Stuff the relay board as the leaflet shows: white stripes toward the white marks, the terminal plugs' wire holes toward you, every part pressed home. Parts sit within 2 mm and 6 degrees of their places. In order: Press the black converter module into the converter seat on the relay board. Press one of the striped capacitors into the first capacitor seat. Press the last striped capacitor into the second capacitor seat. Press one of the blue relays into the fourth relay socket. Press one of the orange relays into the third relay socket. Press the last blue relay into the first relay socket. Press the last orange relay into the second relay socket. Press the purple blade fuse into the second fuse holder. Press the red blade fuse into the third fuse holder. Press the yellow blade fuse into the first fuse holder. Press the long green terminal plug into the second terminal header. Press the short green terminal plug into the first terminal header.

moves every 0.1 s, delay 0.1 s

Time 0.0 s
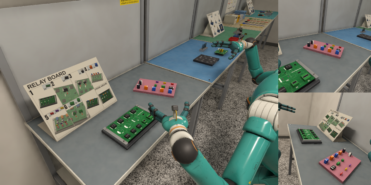C533 R627594513409506459459472587126t500425646i512574647m488574647e718655533 L529610392494508600600493506126t500575645i512426647m488426647e580663334

hold
R500497500e504495501 L500497500
R501489499e510484501 L501490499e500491500
R502480498501500501500e514474500 L501481499501500501500e501483499
R502474498e513468499 L501474499e500477499
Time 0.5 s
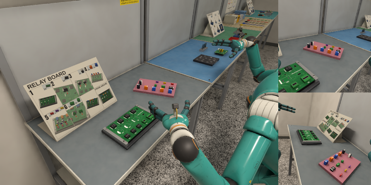C533 R628589512409506459459471587126t500425646i512574647m488574647e721649534 L530605392494507600600494506126t500575645i512426647m488426647e580659334

R501470499501500501500e511464500 L501470499e498474498
R501474499e509468498 L501474499500500501500e500475498
R501479500e507475494 L500479500e503479499
R501480499e506476493 L500480500501500500500e503479500
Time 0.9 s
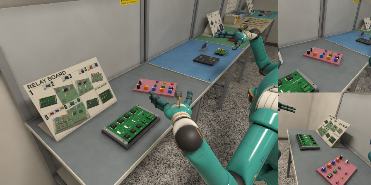C533 R628577511409505459460470586126t500425646i512574647m488574647e725635533 L530593391494506600600495506126t500575645i512426647m488426647e580648333

R500480500e506475492 L500480500e503479499
R500482500e506476491 L500482499e504479498
R499485501e507477490 L500484500e504479497
R498492502499500499500e507481487 L499490502498500499500e506481496
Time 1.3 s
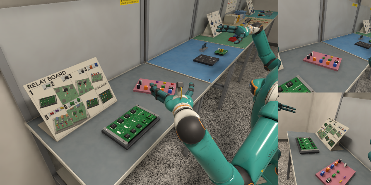C533 R628568511409505459460470586126t500425646i512574647m488574647e728624529 L530585391495505600600495506126t500575645i512426647m488426647e581639332

R497501504498500498500e505490489 L498499503e506487495
R497505503 L498504502498500499500
hold
hold
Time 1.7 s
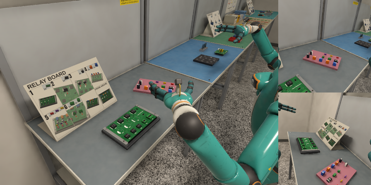C533 R627570513409506459459473587126t500425646i512574647m488574647e729622526 L529586392495508600600493506126t500575645i512426647m488426647e583636331

hold
R501481500
R500465500
R500459500
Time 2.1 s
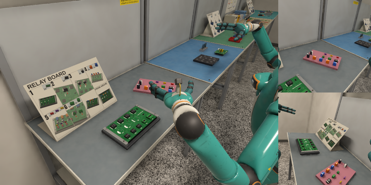C533 R627562513409506459459472587126t500425646i512574647m488574647e727617529 L529585392495508600600493506126t500575645i512426647m488426647e583636331

R500462500
R501476500 L500499500
R500492499
hold
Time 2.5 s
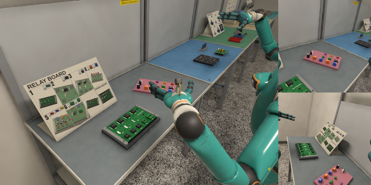C533 R627551513409506459459472587126t500425646i512574647m488574647e724609533 L529585392495508600600493506126t500575645i512426647m488426647e583635331

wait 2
B501502501
R501499500 B503505502
B504508504
B506512506
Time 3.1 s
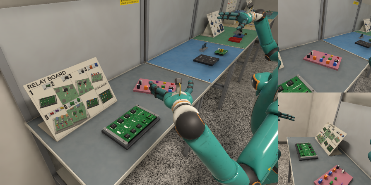C533 R626551512409506459459472587126t500425646i512574647m488574647e722609532 L528585391494508600600494506126t500575645i512426647m488426647e581635330

B508515508
B510518509
B511521511
B513525512
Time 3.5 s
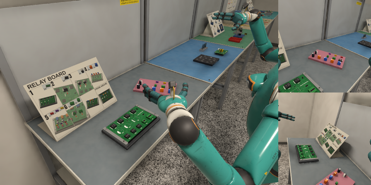C533 R615551509410506456457472586126t500425646i512574647m488574647e710609531 L521585385492508599599494509126t500575645i512426647m488426647e575635325

B514527513
B515529515
B516531516
B518534517
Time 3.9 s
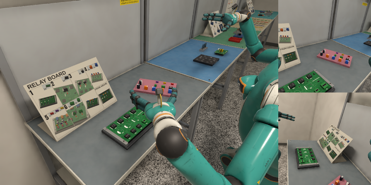C533 R598551502412506453453472584126t500425646i512574647m488574647e690609529 L509585375487508599599493513126t500575645i512426647m488426647e565635316

B519535517
B519536518
B519538519
B520539520
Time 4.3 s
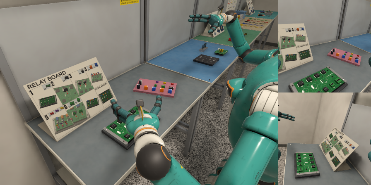C533 R576551493415506448448472581126t500425646i512574647m488574647e666609524 L494585361482508598598493518126t500575645i512426647m488426647e553635305

B520539519
B520539519
B520539519
B520538520
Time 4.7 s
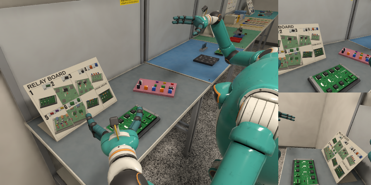C533 R552551481418506443444472578126t500425646i512574647m488574647e641609518 L479585344476508597597493524126t500575645i512426647m488426647e541635292

B519537519
B519536518
B518535517
B517533517
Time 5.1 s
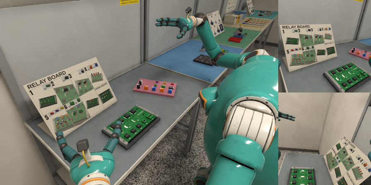C533 R531551468422506438439472574126t500425646i512574647m488574647e618609511 L465585328471508595595493530126t500575645i512426647m488426647e530635280

B516531516
R501500500 B516529515
B514527513
B513524512
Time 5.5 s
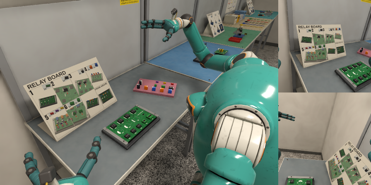C533 R514551457425506435436472571126t500425646i512574647m488574647e599609504 L455585314466508594594493534126t500575645i512426647m488426647e522635269

B511521511
B509518509
B508515507
B507512506
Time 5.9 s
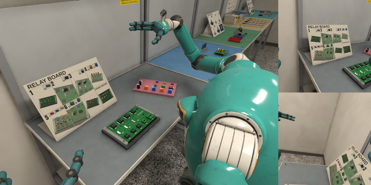C533 R503551449427506432434472569126t500425646i512574647m488574647e587609499 L448585304463508593593493537126t500575645i512426647m488426647e518635262

B505509505
B502505503
hold
hold
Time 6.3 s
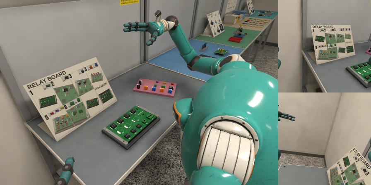C533 R498551446427506431433472569126t500425646i512574647m488574647e584609497 L445585300462508592592493538126t500575645i512426647m488426647e516635260

hold
hold
hold
hold
